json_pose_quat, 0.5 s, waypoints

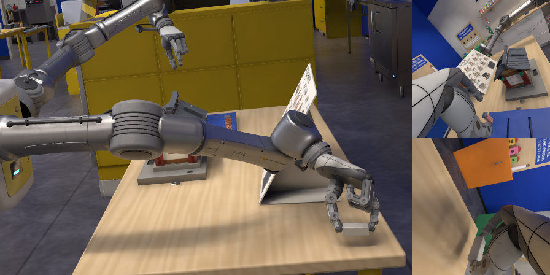R 877 -350 25, -10 -63 -77, 98 -20 3, 30, tips 13 17 134, 17 78 136, 7 48 68, -11 47 60. L 528 629 239, 12 -25 -96, -41 87 -28, 28, tips 14 -20 134, 16 -82 135, 7 -47 80, -11 -43 71. Base. Camera 600 -1398 536, 0 96 -27, 99 -3 -11
{"right": {"position": [0.877, -0.350, 0.025], "rotation": [0.228, 0.731, 0.591, -0.255], "gripper": 0.030, "thumb": [0.013, 0.017, 0.134], "index": [0.017, 0.078, 0.136], "middle": [0.007, 0.048, 0.068], "ring": [-0.011, 0.047, 0.060]}, "left": {"position": [0.528, 0.629, 0.239], "rotation": [0.032, -0.218, 0.966, -0.135], "gripper": 0.028, "thumb": [0.014, -0.020, 0.134], "index": [0.016, -0.082, 0.135], "middle": [0.007, -0.047, 0.080], "ring": [-0.011, -0.043, 0.071]}, "base": [0.000, 0.000, 0.000]}

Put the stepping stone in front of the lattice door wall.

{"right": {"position": [0.878, -0.349, 0.026], "rotation": [0.227, 0.732, 0.590, -0.255], "gripper": 0.015, "thumb": [0.014, 0.033, 0.132], "index": [0.018, 0.063, 0.133], "middle": [0.007, 0.048, 0.067]}, "left": {"position": [0.529, 0.629, 0.238], "thumb": [0.013, -0.020, 0.134]}, "base": [-0.002, 0.000, 0.000]}
